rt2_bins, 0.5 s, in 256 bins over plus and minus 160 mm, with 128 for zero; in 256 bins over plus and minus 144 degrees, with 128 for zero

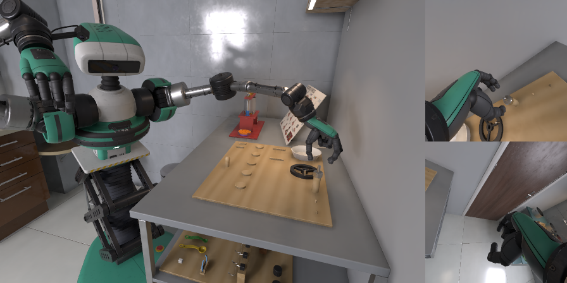R 471 -235 327, 6 0 -100, 100 1 6, 17, tips 17 24 106, 17 70 108, 6 43 74, -10 40 66, -21 39 59. L 745 397 132, 1 0 -100, -87 -49 0, 44, tips 15 -17 124, 24 -76 126, 6 -76 126, -10 -40 66, -21 -39 60. Base. Camera 1030 -335 447, -69 63 -35, 67 74 0

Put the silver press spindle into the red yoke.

0 128 128 128 128 128 128 209 128 128 128 128 128 128 128 128 128 128 128 128 128 128 128 128 125 104 128 128 128 138 128 128 128 128 128 128 128 128 128 128 128 128 128 128 128 128 128 128
